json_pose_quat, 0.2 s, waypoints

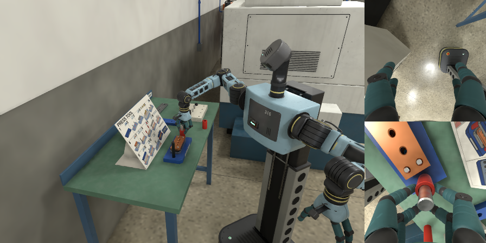R 279 -478 943, 0 -2 -100, 32 -95 2, 27, tips 18 -22 131, 19 21 131, -19 6 126, -19 -6 126. L 299 480 1081, 0 0 -100, 0 -100 0, 112, tips 19 66 131, 19 -66 131, -19 -66 131, -19 66 131. Base. Camera 892 756 1738, -39 -79 -47, -89 45 -3
{"right": {"position": [0.279, -0.478, 0.943], "rotation": [0.010, 0.986, 0.164, 0.001], "gripper": 0.027, "thumb": [0.018, -0.022, 0.131], "index": [0.019, 0.021, 0.131], "middle": [-0.019, 0.006, 0.126], "ring": [-0.019, -0.006, 0.126]}, "left": {"position": [0.299, 0.480, 1.081], "rotation": [0.000, -1.000, 0.000, 0.001], "gripper": 0.112, "thumb": [0.019, 0.066, 0.131], "index": [0.019, -0.066, 0.131], "middle": [-0.019, -0.066, 0.131], "ring": [-0.019, 0.066, 0.131]}, "base": [0.000, 0.000, 0.000]}

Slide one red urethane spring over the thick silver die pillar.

{"right": {"position": [0.279, -0.477, 0.936], "rotation": [0.009, 0.986, 0.168, 0.005], "gripper": 0.013, "thumb": [0.018, -0.006, 0.125], "index": [0.019, -0.006, 0.119], "middle": [-0.019, -0.003, 0.121], "ring": [-0.019, 0.003, 0.121]}}
